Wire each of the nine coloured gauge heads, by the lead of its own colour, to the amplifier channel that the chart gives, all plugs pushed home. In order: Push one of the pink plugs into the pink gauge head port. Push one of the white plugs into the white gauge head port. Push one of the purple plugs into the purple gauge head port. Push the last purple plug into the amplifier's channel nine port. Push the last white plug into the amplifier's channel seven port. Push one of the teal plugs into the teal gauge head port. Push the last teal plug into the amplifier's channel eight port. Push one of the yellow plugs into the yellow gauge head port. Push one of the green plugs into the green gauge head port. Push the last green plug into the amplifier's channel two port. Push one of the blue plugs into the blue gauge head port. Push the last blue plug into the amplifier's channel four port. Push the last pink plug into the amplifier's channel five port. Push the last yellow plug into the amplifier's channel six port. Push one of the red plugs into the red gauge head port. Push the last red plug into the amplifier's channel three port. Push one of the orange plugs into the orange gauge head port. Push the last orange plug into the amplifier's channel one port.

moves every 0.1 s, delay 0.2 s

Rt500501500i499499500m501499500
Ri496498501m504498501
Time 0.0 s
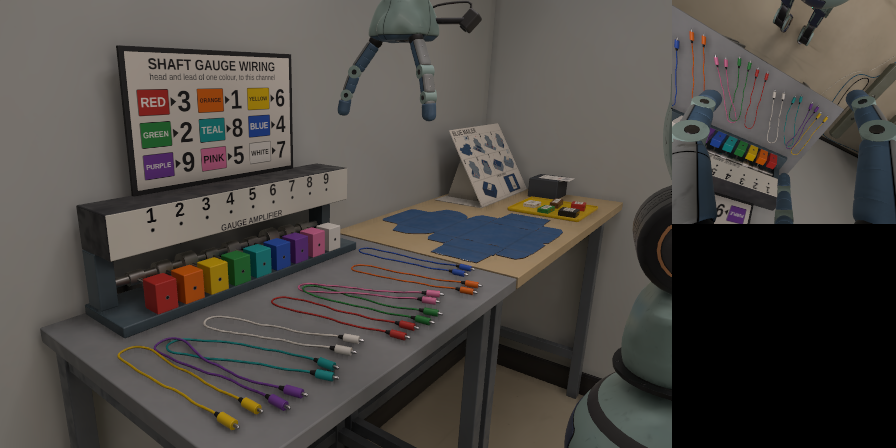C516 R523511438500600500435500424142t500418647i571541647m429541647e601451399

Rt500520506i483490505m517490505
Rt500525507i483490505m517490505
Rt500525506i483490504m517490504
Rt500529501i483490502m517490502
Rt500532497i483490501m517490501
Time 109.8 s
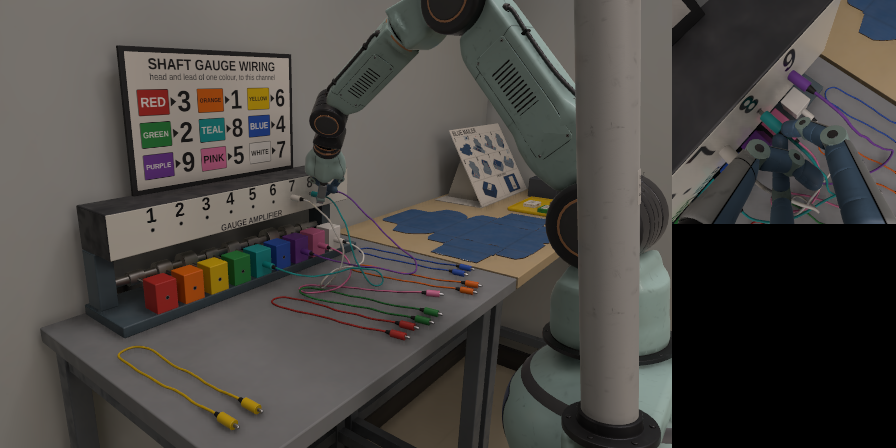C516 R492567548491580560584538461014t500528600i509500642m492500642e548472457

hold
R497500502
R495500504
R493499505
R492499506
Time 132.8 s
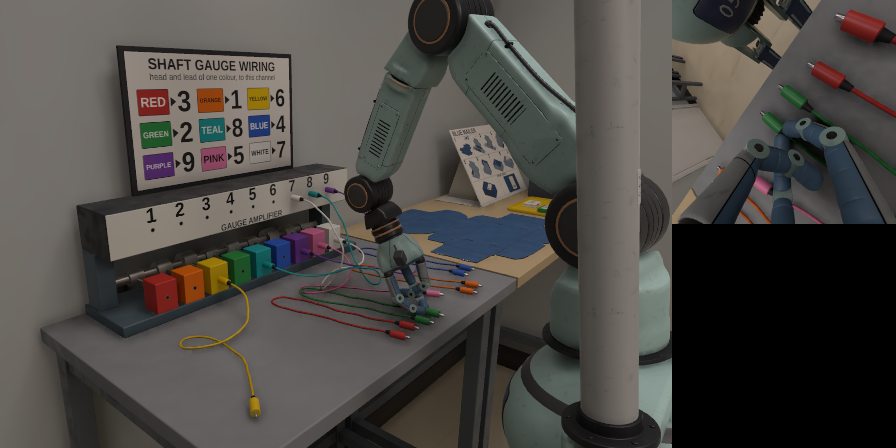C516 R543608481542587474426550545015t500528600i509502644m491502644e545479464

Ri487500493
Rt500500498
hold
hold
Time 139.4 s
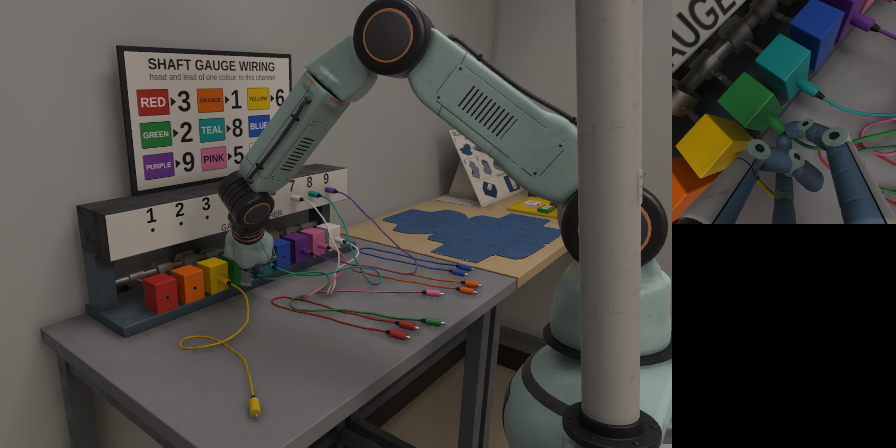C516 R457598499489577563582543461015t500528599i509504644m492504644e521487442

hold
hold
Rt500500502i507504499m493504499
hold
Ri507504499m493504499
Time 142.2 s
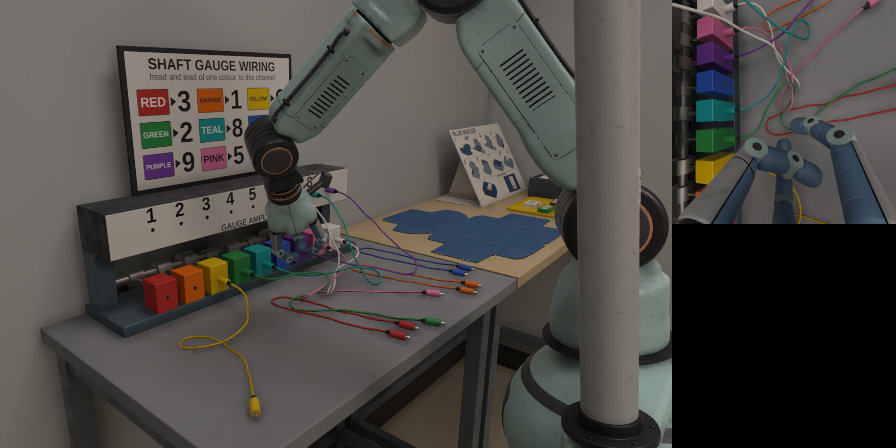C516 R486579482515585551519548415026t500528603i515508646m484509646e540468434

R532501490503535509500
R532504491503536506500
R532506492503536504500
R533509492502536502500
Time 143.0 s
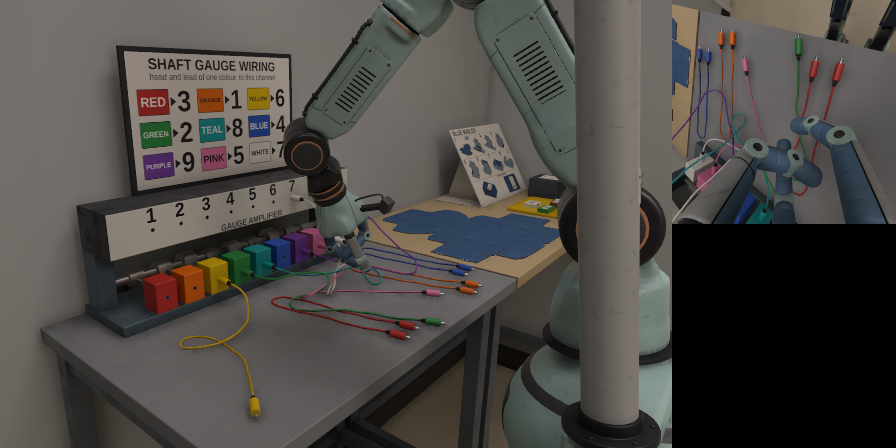C516 R515582473541587528428549451026t500528603i515508646m484509646e546465436

R533523496499534499500
R528524497500530500500
R523524498500525500500
R516523499500515500500
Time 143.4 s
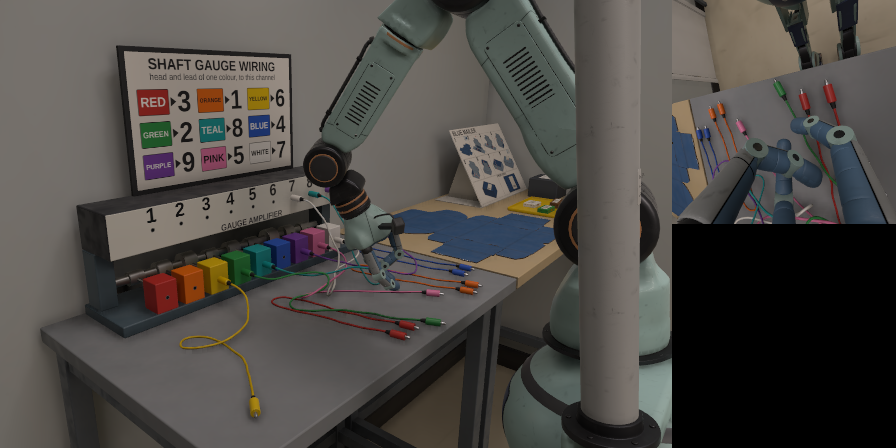C516 R530590471550587503413550494026t500528603i515508646m484509646e546467443

R510520499500507500500
R505512499
hold
R500500500500500500500
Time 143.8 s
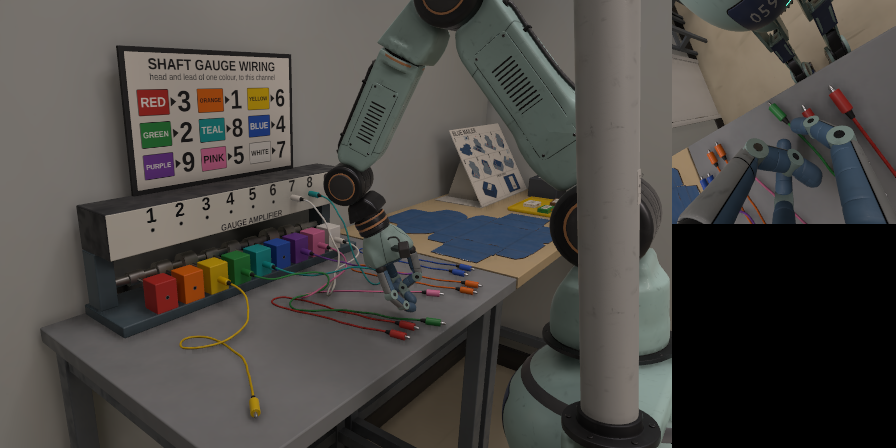C516 R537600470549587491415550517026t500528603i515508646m484509646e544471450

hold
R501500500
R506501500500503500500
R512502499500506500500
R515502499500507500500
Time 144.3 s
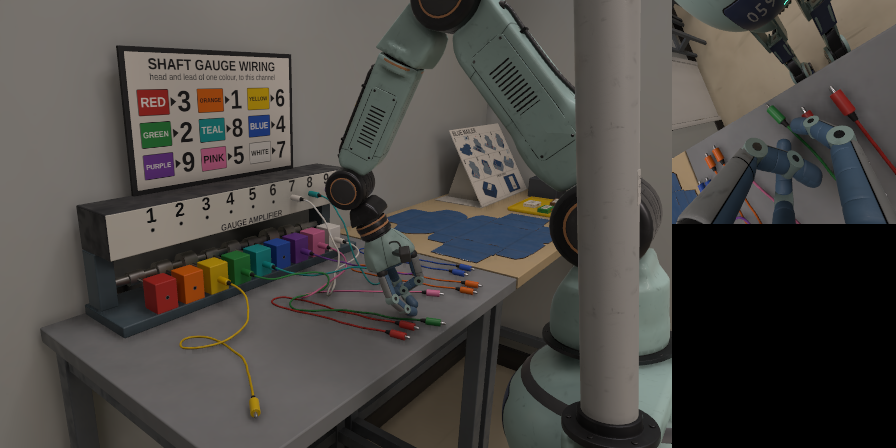C516 R538601470549587490415550517026t500528603i515508646m484509646e543472450

R515503500500506500500
R513505499
R509508497500501500500
R505509498
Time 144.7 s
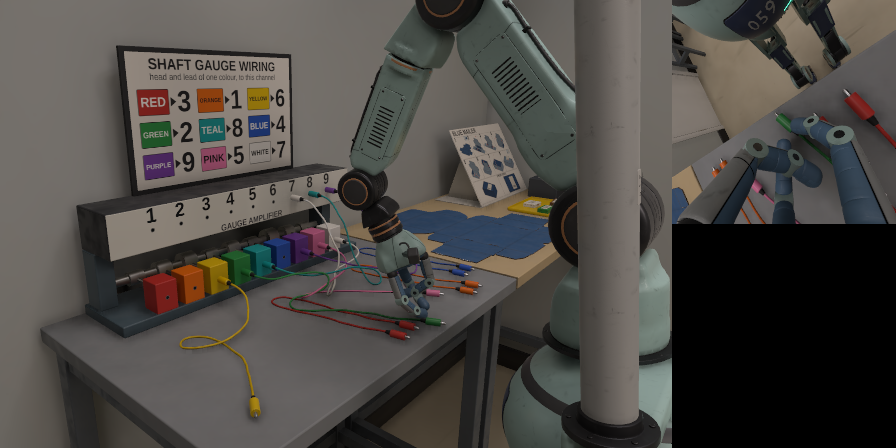C516 R544602469548587486417550525026t500528603i515508646m484509646e546471452

R502508500
R501505502500498500500
R502502504500495500500
R502501506500493500500
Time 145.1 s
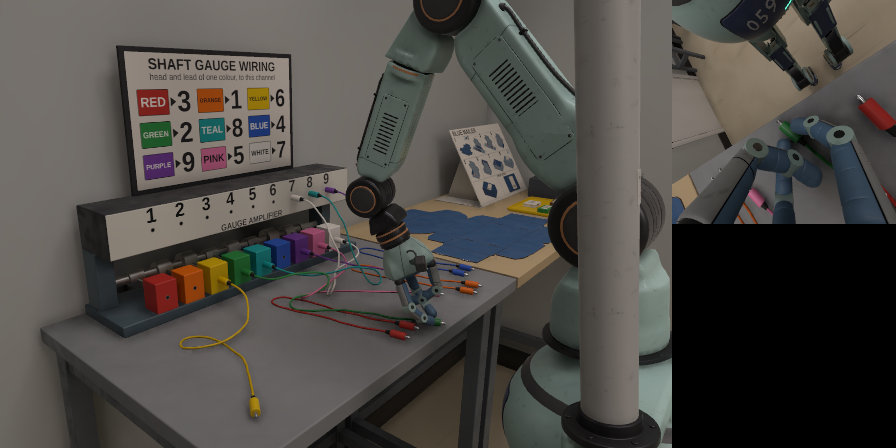C516 R546606469548587485417550526026t500528603i515508646m484509646e545473454

R502500507500492500500
R502500508500492500500
R502500508500492500500
R502500507500493500500
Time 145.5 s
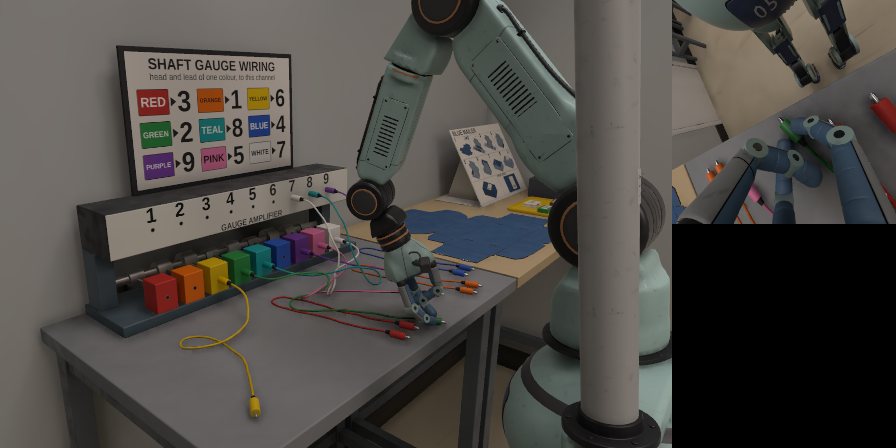C516 R547606471549587489416550519026t500528603i515508646m484509646e544473454

R502499505500494500500
R501496503
R498493501
R491490499500502500500
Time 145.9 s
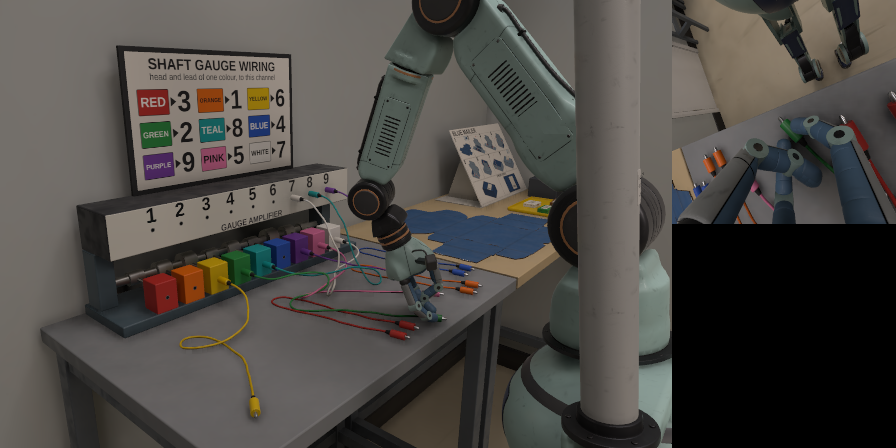C516 R548606474550587494414550509026t500528603i515508646m484509646e545473454

R484489498500504500500
R480492499
R481495502500501500500
R488498502
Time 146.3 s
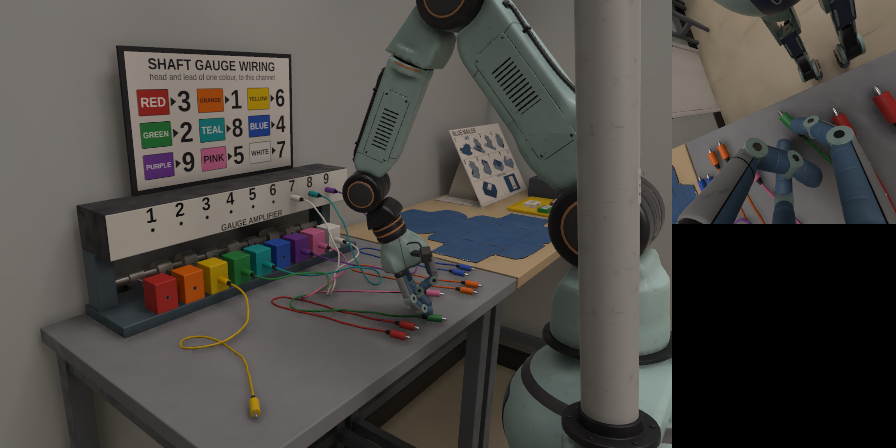C516 R545602474549587494414550511026t500528603i515508646m484509646e546471452

hold
hold
hold
R504504499500504500500
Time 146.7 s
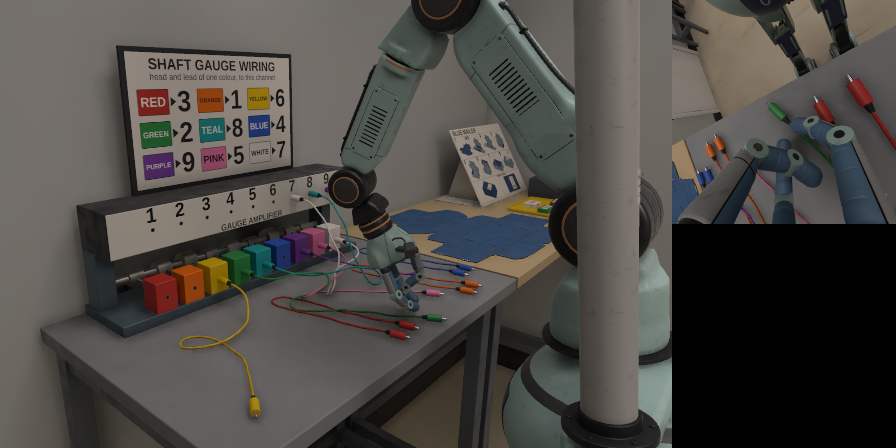C516 R539601474549587493414550512026t500528603i515508646m484509646e544472451

R508508499500508500500
R509509499
R508509499500502500500
R505509498
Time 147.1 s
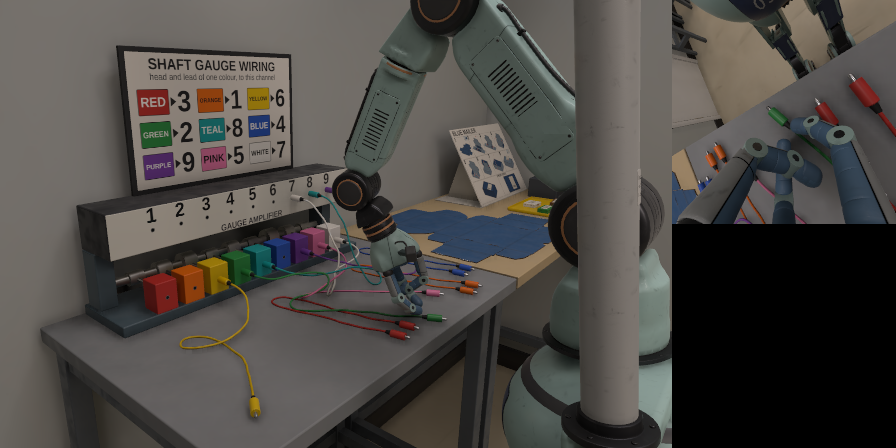C516 R541603474549587490415550518026t500528603i515508646m484509646e544473453

R502508499
R500507500
R500507500
R500505500
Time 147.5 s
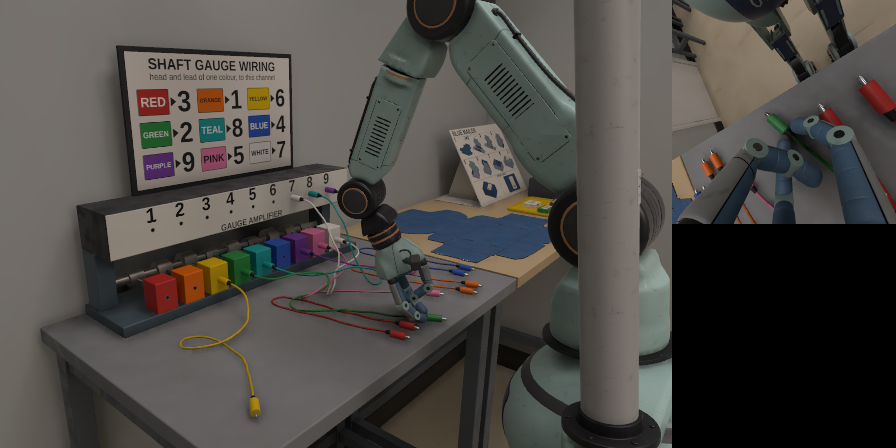C516 R543607474549587489415550518026t500528603i515508646m484509646e543475455

Ri500502501m500501502
Ri500505502m500504503
Ri501508503m501506503
Ri490500500m509500500
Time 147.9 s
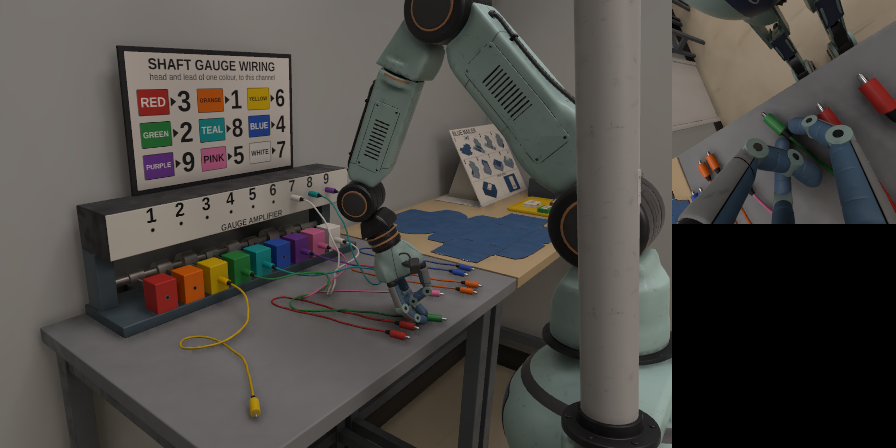C516 R543608474549587489415550518024t500528603i515506646m486506646e542476455

R501503500i484494491m516494491
Ri486495492m513494492
Ri492498495m509497494
Ri493501497m509501496
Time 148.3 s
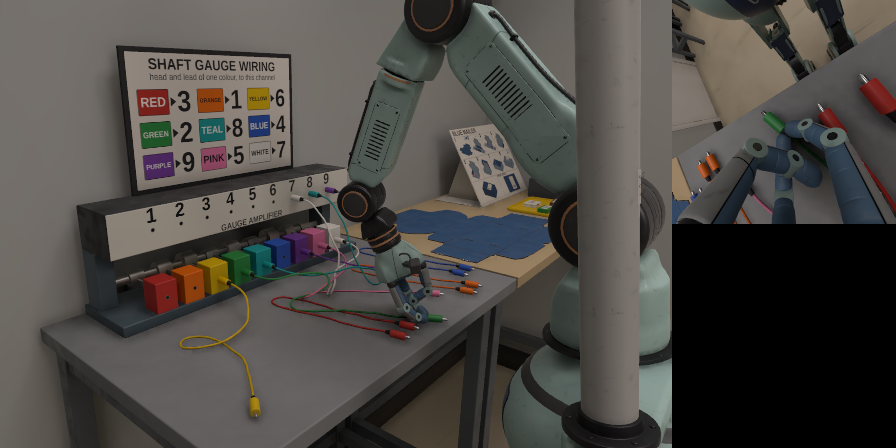C516 R543608474549587489415550518015t500528603i509504645m491503645e542476455

Rt500500499
Rt500500498m509500496
hold
hold
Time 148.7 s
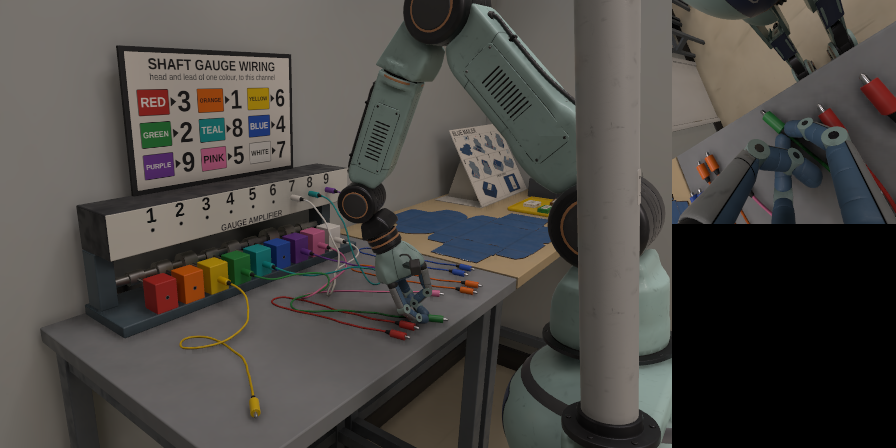C516 R543608474549587489415550518016t500528602i510504644m492503644e542476456

hold
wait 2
Rt500500502i490496496m510496495
Rt500500499i485493490m514493490
hold
